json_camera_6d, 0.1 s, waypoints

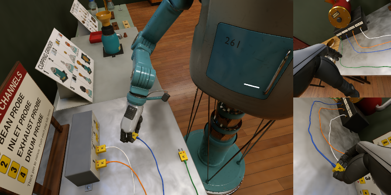R -48 138 595, 2 66 75, -50 66 -56, 19, tips 16 28 124, 21 62 126, 4 62 125. L 237 209 265, 9 69 72, 69 -56 46, 96, tips 15 12 123, 21 -106 124, 4 -106 125. Base. Camera 600, -9 -69 -72
{"right": {"position": [-0.048, 0.138, 0.595], "rotation": [0.865, 0.365, -0.344, -0.501, 0.657, -0.564], "gripper": 0.019, "thumb": [0.016, 0.028, 0.124], "index": [0.021, 0.062, 0.126], "middle": [0.004, 0.062, 0.125]}, "left": {"position": [0.237, 0.209, 0.265], "rotation": [-0.719, -0.455, 0.526, 0.690, -0.561, 0.457], "gripper": 0.096, "thumb": [0.015, 0.012, 0.123], "index": [0.021, -0.106, 0.124], "middle": [0.004, -0.106, 0.125]}, "base": [0.000, 0.000, 0.000]}

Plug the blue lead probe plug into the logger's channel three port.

{"right": {"position": [-0.092, 0.133, 0.611], "rotation": [0.995, 0.063, -0.084, -0.103, 0.728, -0.678], "gripper": 0.005, "thumb": [0.018, 0.056, 0.113], "index": [0.020, 0.043, 0.118], "middle": [0.004, 0.052, 0.121]}, "left": {"position": [0.236, 0.209, 0.264], "rotation": [-0.719, -0.455, 0.526, 0.690, -0.561, 0.457], "gripper": 0.096, "thumb": [0.015, 0.012, 0.123], "index": [0.021, -0.106, 0.124], "middle": [0.004, -0.106, 0.125]}, "base": [0.000, 0.000, 0.000]}
